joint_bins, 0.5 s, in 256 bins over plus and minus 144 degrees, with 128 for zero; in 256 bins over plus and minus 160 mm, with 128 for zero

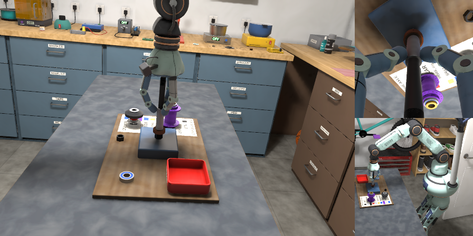R joints -10 37 82 -1 56 -116, 562 97 984, -1 0 -100, -59 81 0, 17, tips 0 -18 147, 14 9 147, -13 8 147. Torso joints 304. Base. Camera 606 -622 1271, 0 92 -40, 99 4 9

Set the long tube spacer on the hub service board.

128 125 126 128 133 128 1 128 135 123 119 123 121 137 123 121 128 128 128 128
